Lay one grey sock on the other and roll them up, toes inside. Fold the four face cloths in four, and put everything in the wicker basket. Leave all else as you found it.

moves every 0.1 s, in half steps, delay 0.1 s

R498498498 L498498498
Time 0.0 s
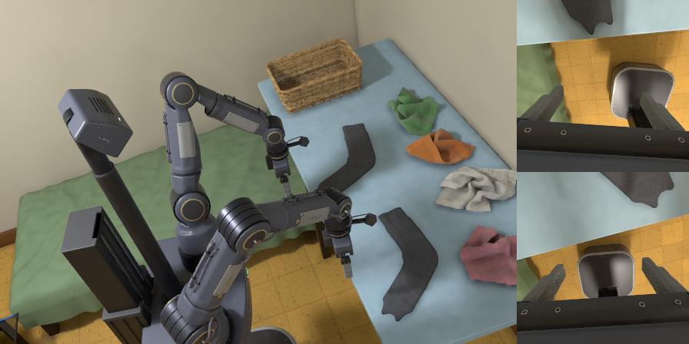C542 R493816488500600500508500400110e444713444 L454818573500600500509500400110e399704565

B503502501
B509508505
B519517509
B528526514
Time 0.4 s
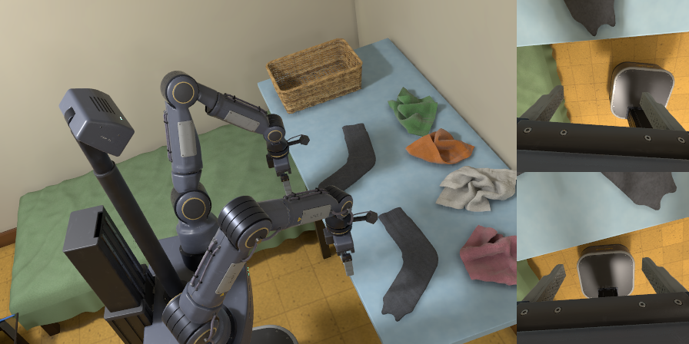C542 R494816491500600500509500400110e446713446 L455817576500600500510500400110e400704567

B535532518
B542538521
B546542523
R500500500 B547544524
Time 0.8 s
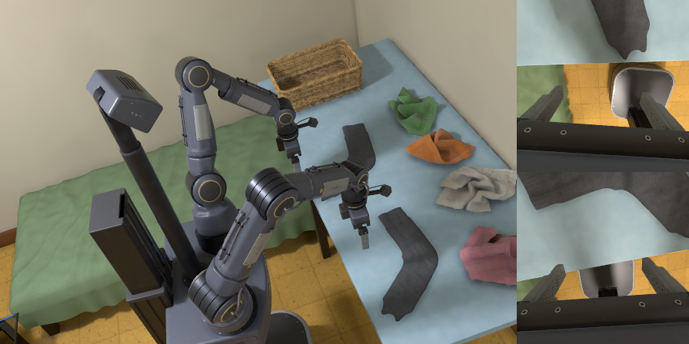C542 R508816514500600500515500401110e461713464 L465818596500600500515500401110e409704582

B548544524
B545541522
B542539522
B537534519
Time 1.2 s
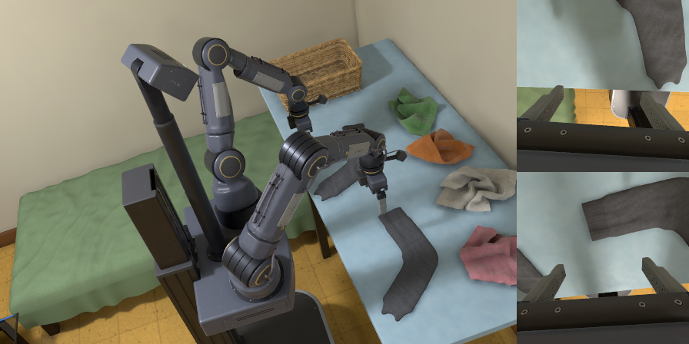C542 R524816543500600500522500402110e480713490 L474818623500600500522500402110e419704605

B530527515
B521519511
B512510506
hold
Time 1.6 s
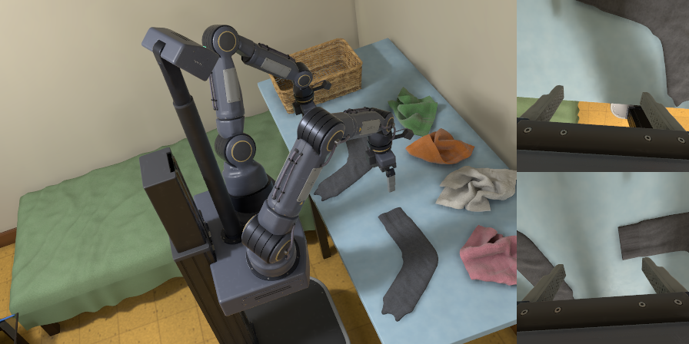C542 R532816561500600500526500403110e491713508 L479818638500600500526500403110e425704620

hold
hold
hold
hold
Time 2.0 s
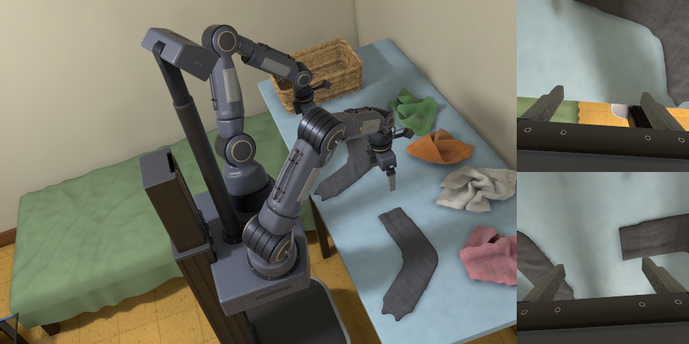C542 R532816561500600500526500403110e492713509 L479818638500600500526500403110e426704621

hold
hold
R490498501500506500460 L508498501500500500460
R481500509500510500460 L519500506500502500460
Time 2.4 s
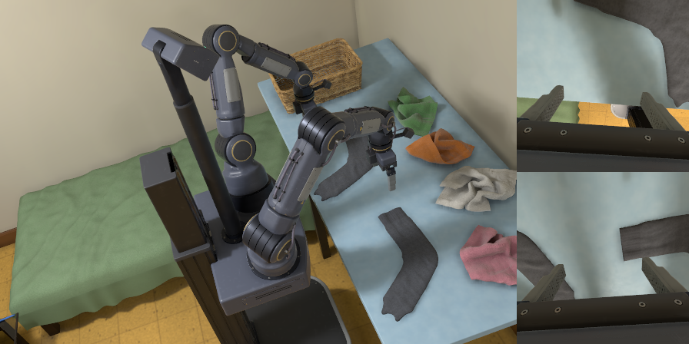C542 R532816561500600500525500403110e492713510 L479818639500600500526500403110e426704621

R470500514500518500460 L530502510500504500460
R458502520500524500500 L538502515500504500500
R451504523500530500500 L547506518500506500500
R447506527500532500460 L551510520502506500460
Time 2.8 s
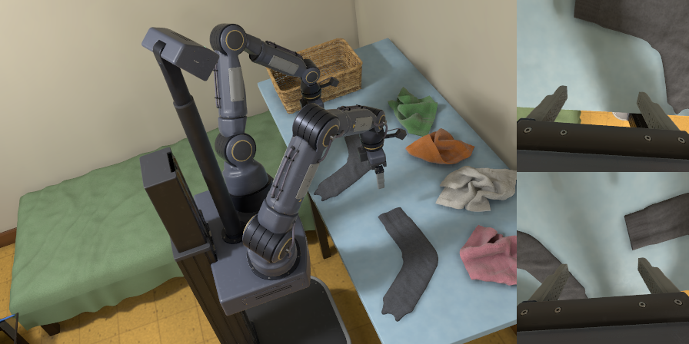C542 R525816565500600500511500401092e489712512 L487818642500600500524500403093e431706623

R447510527500534500460 L551514518502506498460
R447512525502534500470 L549516518500506498469
R449514525502534500500 L546518516500506500500
R451516525500534500500 L544520514502506500500
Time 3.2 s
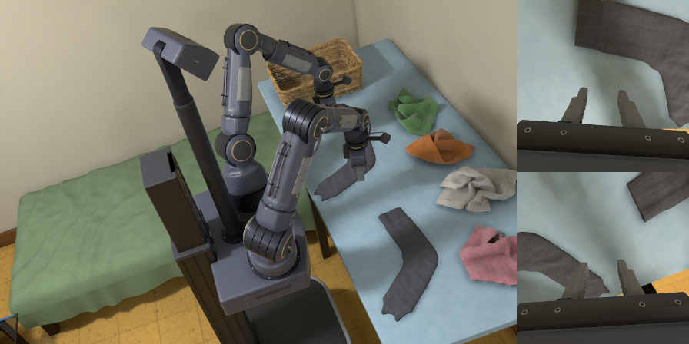C542 R514819571500600500485500401040e483711518 L497822646500600500519500402040e441710627

R451520523500536500500 L542522513502506500500
R454522522500534500500 L538524513500506500500
R454524522500534500500 L536526511500506498500
R456526522500534500500 L532528510500506498500
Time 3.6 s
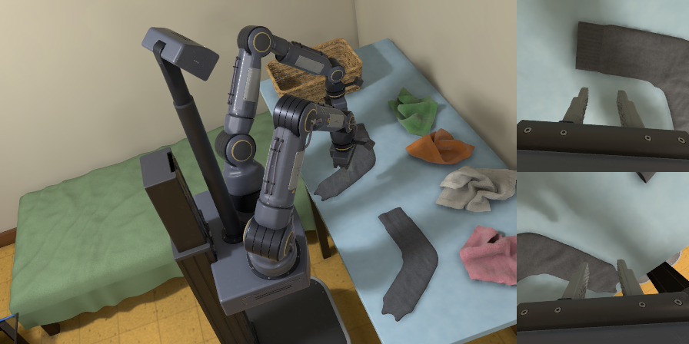C542 R504824577500600500461500408040e477711525 L507827649499600500514500401040e450716631

R454530522502534500500 L531528508500506500500
R458532522502534500500 L529528508502506500500
R460534519500536500500 L527532507502506500500
R460534519500532500500 L523532507
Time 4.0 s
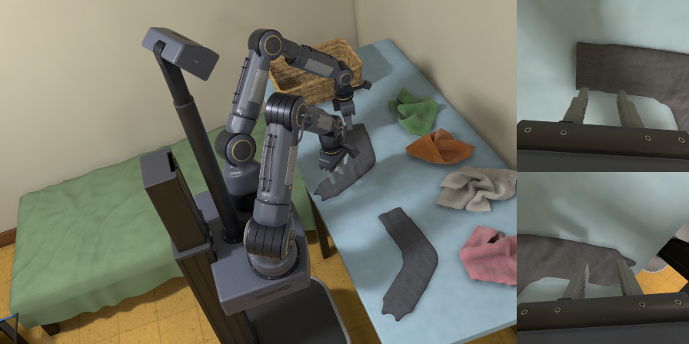C542 R495831582500600500438500422040e471714533 L513834651500600500510500400040e457722633

R466540517502526500500 L519534506500504498500
R472546514502520500500 L514532502
R479544509500512500500 L510526501
R485534506500508500500 L506520499
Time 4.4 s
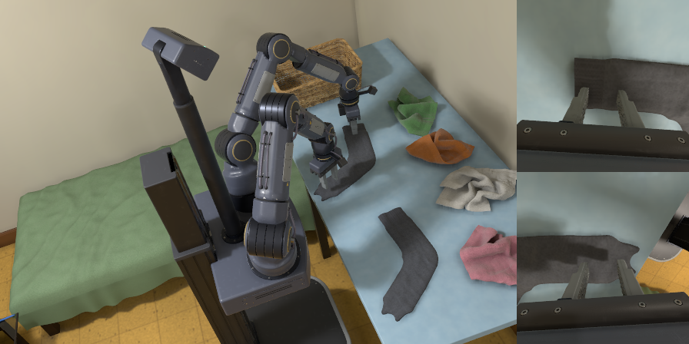C542 R488840586500600500425500434040e466718542 L517841653500600500507500400040e463728635

R492518503
R496506501
hold
L500498498
hold
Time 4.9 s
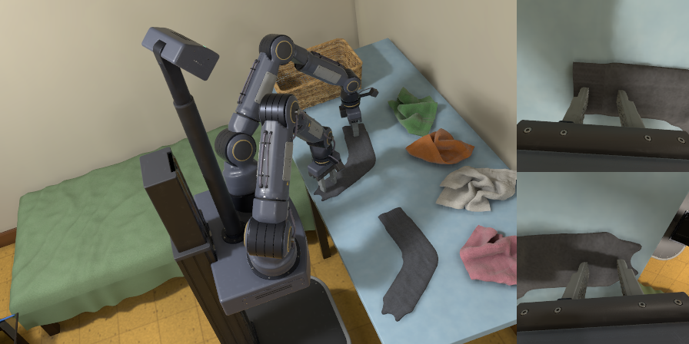C542 R487843586500600500423500436040e466721545 L518843653500600500508500400040e464730636

hold
R497498496 L497496496
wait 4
R499500496 L500500498
R499502496 L500502498
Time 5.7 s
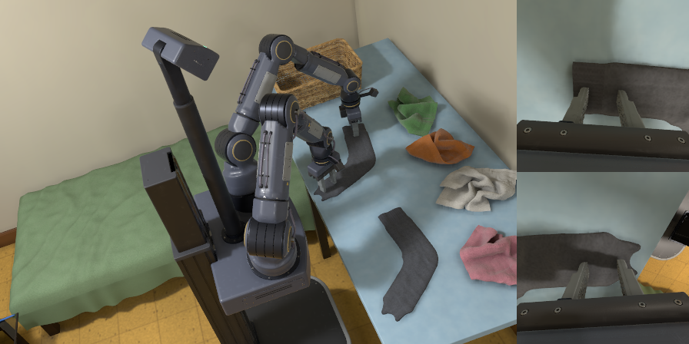C542 R487843586500600500423500436040e465721545 L518843653500600500508500400040e464730636

R500504498 L500504498
R498504498 L498504498
R498502498
hold
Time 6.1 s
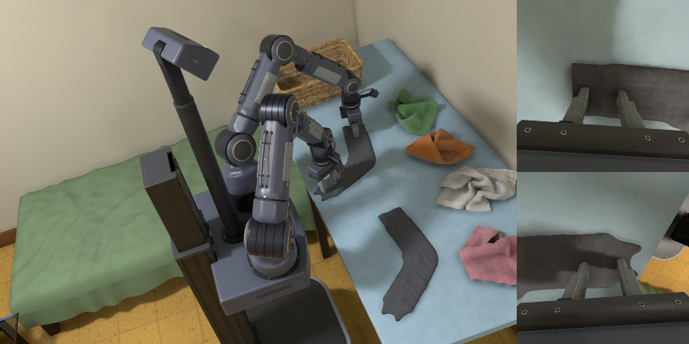C542 R487844586500600500423500436040e466722545 L518844653500600500508500400040e465730636

hold
hold
R500502498 L500500498
R500504498 L500504498
R500504498 L500504498
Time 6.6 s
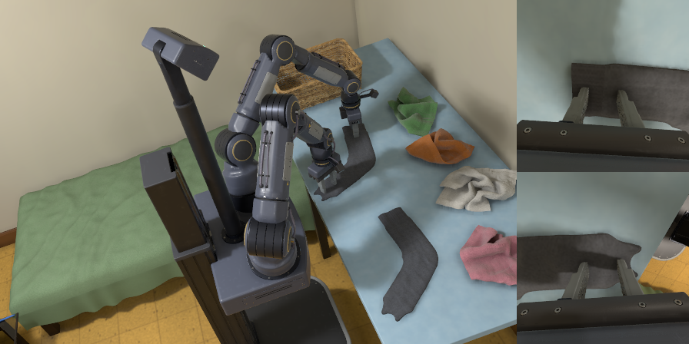C542 R487845586500600500423500436040e466722546 L518845653500600500508500400040e465730636

R498504498 L498504498
R498504498 L497504496
R498504498 L497506496
R500504498
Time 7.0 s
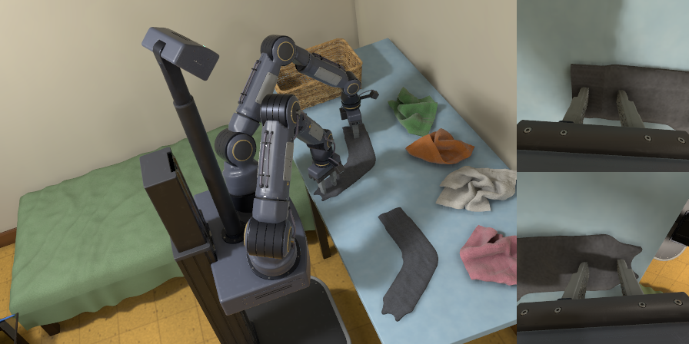C542 R487846586500600500423500436040e466723546 L518846653501600500508500400040e465731636

R500504498
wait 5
R500504498500500500493 L497504496500502502493
R502504500 L497504494
L499504492500500500500
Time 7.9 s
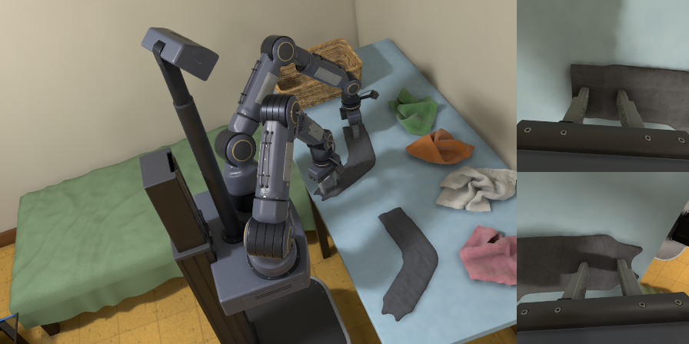C542 R487846586500600500423500436040e466723546 L518846653500600500507500400040e466731636

R502504502500500500504 L499504490500500500504
R504504501500500500504 L499504492500500500504
R504502499500500500493 L499504492500500500504
R504504499 L499504490
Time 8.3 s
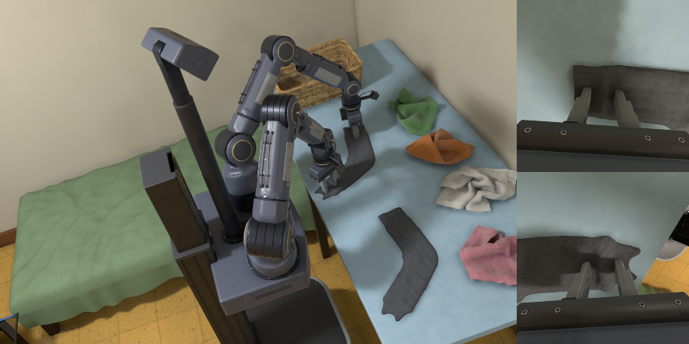C542 R488846587500600500423500436033e466723547 L518846652500600501507501400034e466731636

R504504499 L499504490500500500504
R504502499500500500504 L499504490498500500504
R502504500500500500493 L499504492498500500493
R504504501 L499504490
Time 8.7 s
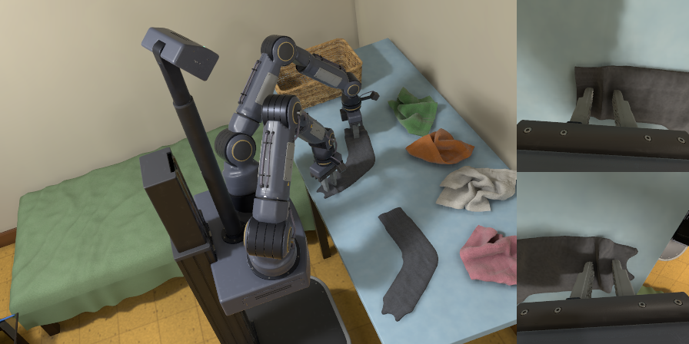C542 R488846588500600500423500436026e467724547 L518846651500600500507500400028e466731635

L499504490
R502504500 L497504492500500500493
R500504498500500500493
L497504494500500500495
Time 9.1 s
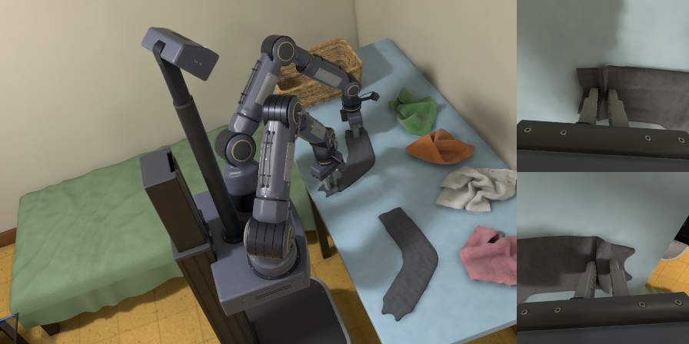C542 R489846588500600500423500436013e467724547 L518846650501600500507500400014e466731635

R499504496500500500496
L497504496500500502497
R499504494500500500497
L497504496500500500497
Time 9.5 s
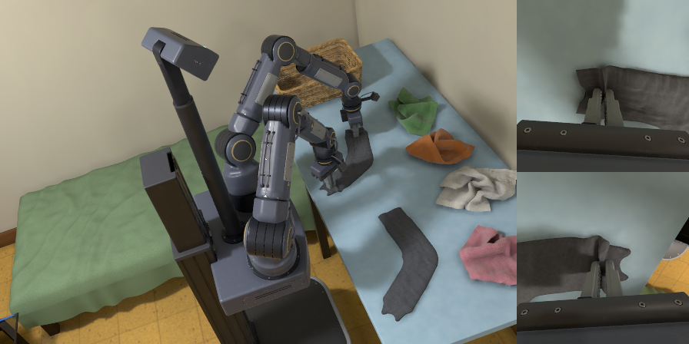C542 R489846588500600501423501436004e467724547 L518846650500600500507500400005e466730635

hold
hold
R499490494498500500497 L497490496
R499474494 L497474494
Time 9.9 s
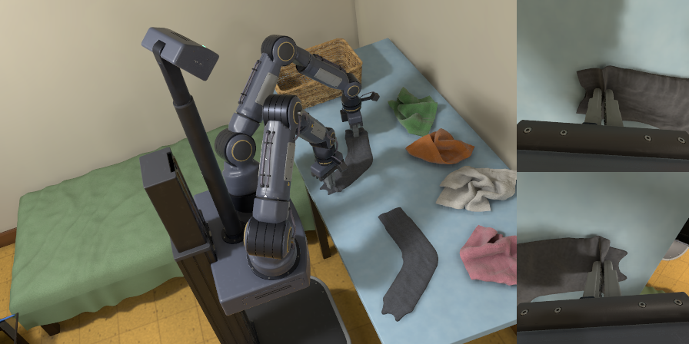C542 R489846588500600501423501436003e467724547 L518846650500600500508500400003e466730635

R499454492 L501454492500502500504
R501438490500500500504 L502438488
R504434483 L504434483500500500500
R507434475500498500500 L505434475500498500500
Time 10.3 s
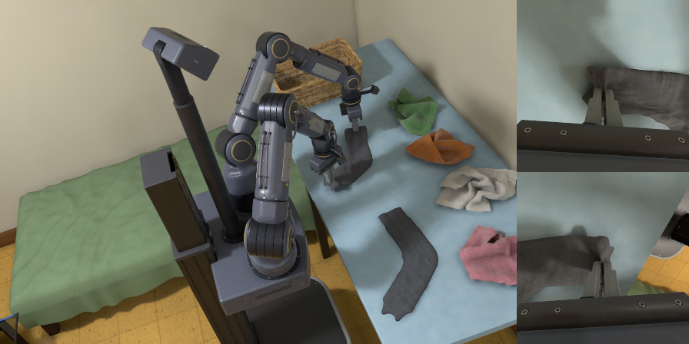C542 R490834586500600500423500436003e465716540 L519834648500600500507500400004e461724632

R513440458500496500500 L507438463500496500500
R519444445498494500500 L510442450500494502500
R525450432498494502500 L512450438500494502500
R530456423498494500500 L515458431500496500500
